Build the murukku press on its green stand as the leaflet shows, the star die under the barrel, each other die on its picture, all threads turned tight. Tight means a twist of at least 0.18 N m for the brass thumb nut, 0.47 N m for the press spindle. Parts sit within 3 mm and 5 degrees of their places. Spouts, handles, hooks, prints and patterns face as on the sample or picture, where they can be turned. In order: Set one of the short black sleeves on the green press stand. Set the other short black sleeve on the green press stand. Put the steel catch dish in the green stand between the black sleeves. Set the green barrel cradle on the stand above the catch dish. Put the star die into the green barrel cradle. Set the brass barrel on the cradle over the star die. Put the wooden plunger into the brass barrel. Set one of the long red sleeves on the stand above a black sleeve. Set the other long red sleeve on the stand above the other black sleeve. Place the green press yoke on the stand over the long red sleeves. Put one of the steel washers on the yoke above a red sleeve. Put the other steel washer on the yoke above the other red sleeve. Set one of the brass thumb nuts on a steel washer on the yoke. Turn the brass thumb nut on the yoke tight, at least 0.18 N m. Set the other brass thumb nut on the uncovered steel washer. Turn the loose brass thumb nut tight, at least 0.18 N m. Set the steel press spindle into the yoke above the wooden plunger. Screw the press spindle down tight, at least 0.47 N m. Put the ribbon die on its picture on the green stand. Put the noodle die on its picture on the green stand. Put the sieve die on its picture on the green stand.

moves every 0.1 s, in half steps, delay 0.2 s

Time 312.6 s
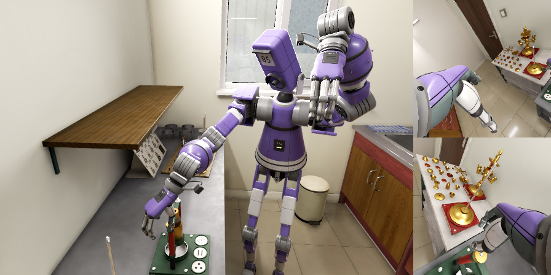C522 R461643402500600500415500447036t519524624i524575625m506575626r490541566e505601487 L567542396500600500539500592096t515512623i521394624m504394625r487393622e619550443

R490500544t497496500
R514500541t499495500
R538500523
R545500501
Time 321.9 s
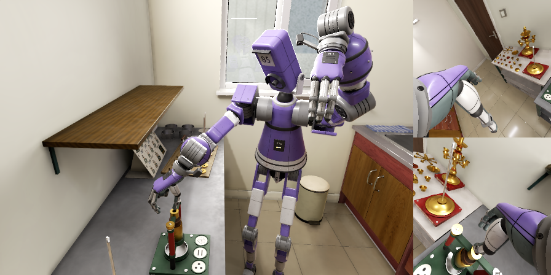C522 R464637428502600496402501478041t515519624i524574625m506575625r490540566e493617505 L567542396500600500539500592096t515512623i521394624m504394625r487393622e619550443

R467504606496500495500
R470510605496502495500
R475514606499506494500
R482524606501508496500
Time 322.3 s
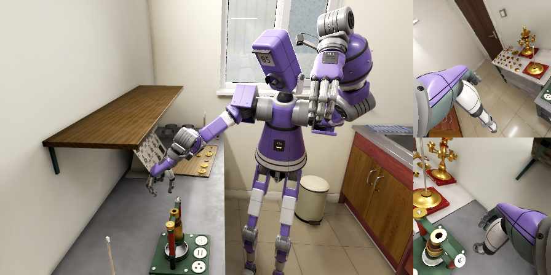C522 R457638451504600492402503478040t515519624i524574625m506575625r490540566e484623528 L567542396500600500539500592096t515512623i521394624m504394625r487393622e619550443

R489532603501512496500
R494540602502516494500
R500542601503518495500
R502540600503520495500
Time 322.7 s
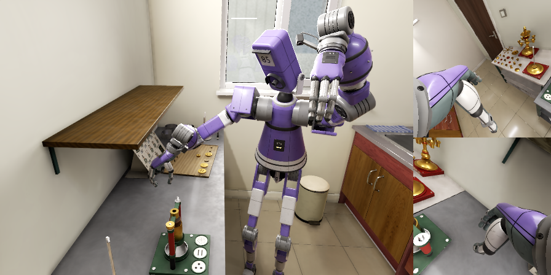C522 R454644475507599491401506487040t515519624i524574625m506575625r490540566e482626551 L567542396500600500539500592096t515512623i521394624m504394625r487393622e619550443

R501536602503520495500e518500592
R500528604503520495500
R499524605503520495500
R502526608503520495500
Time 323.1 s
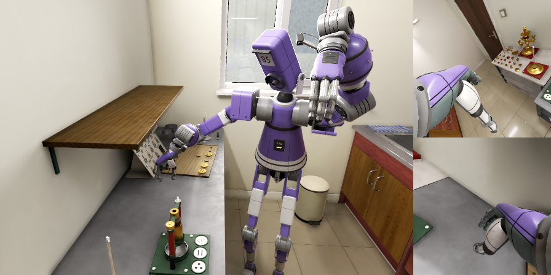C522 R454652497509599491400509502040t515519624i524574625m506575625r490540566e487627572 L567542396500600500539500592096t515512623i521394624m504394625r487393622e619550443

R502524608503520495500
R504526609503522495500
R505530607503522495500
R506532605503522495500
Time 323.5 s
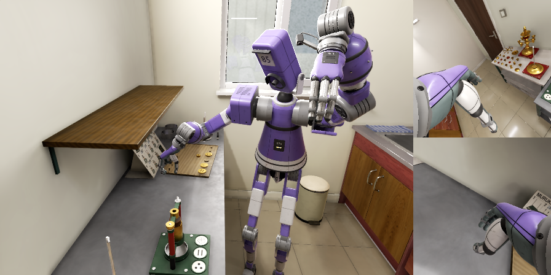C522 R455658524512599491403513519040t515519624i524574625m506575625r490540566e499631588 L567542396500600500539500592096t515512623i521394624m504394625r487393622e619550443

R509530605502522497500
R509528605504522498500e572502554
R510528608504522498500e573496549
R514524608503522499500e576494544
